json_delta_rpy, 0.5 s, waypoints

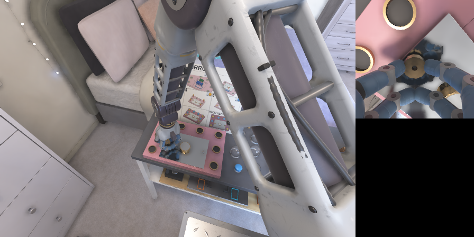R 596 352 53, 0 0 -100, 71 -70 0, 20, tips 19 -18 146, 18 18 146, -18 6 142, -18 -6 142. Base. Camera 247 211 672, 62 18 -76, 28 -96 0

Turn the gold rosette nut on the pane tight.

{"arm": {"position": {"x": -3.9, "y": 18.6, "z": 0.0}, "rotation": {"roll": 0.1, "pitch": 0.0, "yaw": -65.0}, "grip": 0.04, "thumb": {"thumb_x": -0.9, "thumb_y": 16.4, "thumb_z": -7.0}, "index": {"index_x": 1.0, "index_y": -24.0, "index_z": -10.0}, "middle": {"middle_x": 0.0, "middle_y": -10.3, "middle_z": -5.1}, "ring": {"ring_x": 0.0, "ring_y": 10.0, "ring_z": -4.0}}, "base": {"forward": 0.0, "left": -0.1, "turn_left": 0.0}}
